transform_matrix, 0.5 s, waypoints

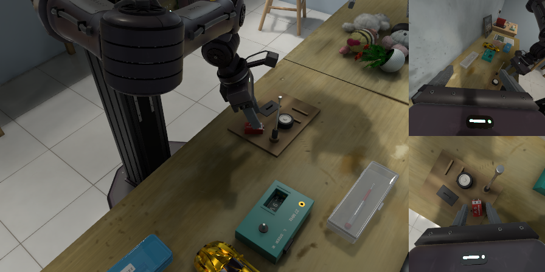R 350 3 58, 33 20 -92, 53 -85 0, 42. L 502 251 270, 28 -88 -39, -94 -33 7, 110. Base. Camera 633 -543 619, -44 54 -72, 80 59 -5
right matrix: 0.783 0.527 0.331 0.350 0.487 -0.850 0.202 0.003 0.388 0.003 -0.922 0.058; gripper: 0.042
left matrix: 0.193 -0.940 0.282 0.502 -0.343 -0.334 -0.878 0.251 0.919 0.073 -0.387 0.270; gripper: 0.110
base: 0.000 0.000 0.000

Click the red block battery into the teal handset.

right matrix: 0.782 0.527 0.333 0.349 0.486 -0.850 0.204 0.003 0.390 0.002 -0.921 0.034; gripper: 0.038
left matrix: 0.193 -0.940 0.283 0.502 -0.344 -0.335 -0.877 0.251 0.919 0.072 -0.388 0.270
